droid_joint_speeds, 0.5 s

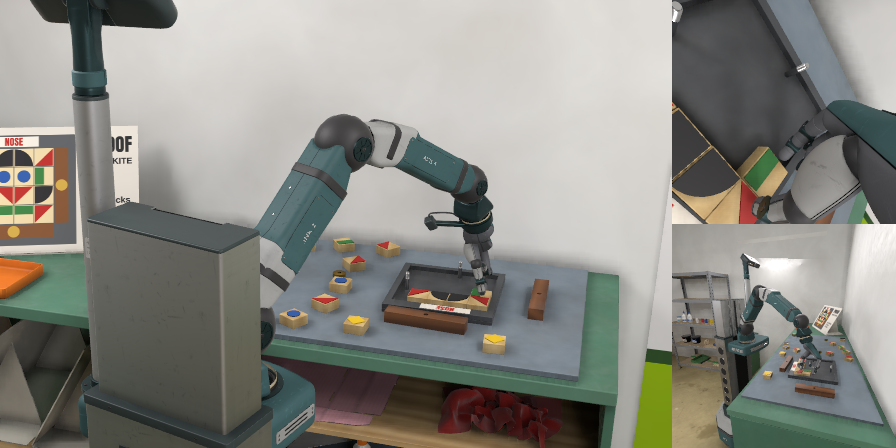R joints 17 34 84 39 -39, 641 -185 53, -22 -33 -92, 92 25 -31, 29, tips 15 16 124, 15 77 125, 6 43 74. Torso joints 492. Base. Camera -1081 -833 821, 82 47 -33, 51 -86 2

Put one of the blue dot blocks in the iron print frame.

[0.00, 0.00, 0.00, 0.00, 0.00, 0.70, 0.000, 0.000, 0.000, 0.000, 0.000, 0.000, 0.000, 0.000, 0.000, 0.075, 0.000, 0.000, 0.000]
